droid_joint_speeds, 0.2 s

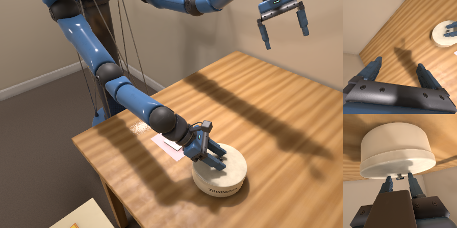R joints 4 60 38 37 -59 132, 873 -156 83, 64 47 -61, -59 81 0, 44. L joints -6 88 41 0 -93 131, 841 140 369, 58 -6 -81, -68 -59 -45, 94. Torso joints 441. Camera 1115 -569 673, -56 50 -66, 67 74 -1

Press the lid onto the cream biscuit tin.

[0.01, -0.02, 0.07, -0.01, -0.05, 0.02, 0.53, 0.00, -0.01, 0.02, 0.00, -0.01, 0.00, 0.00, 0.000]
